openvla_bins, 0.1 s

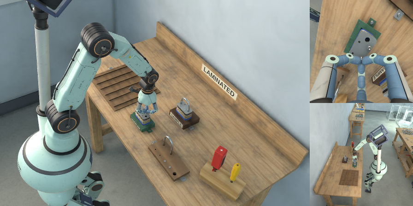R -42 45 1679, -5 70 71, 84 -36 41, 3, tips 0 -10 132, 8 5 131, -8 5 132. Base. Camera 1317, 5 -70 -71

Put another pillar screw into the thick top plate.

128 129 129 128 128 128 0 128 128 128 128 128 128 128 128 128 128 128 128
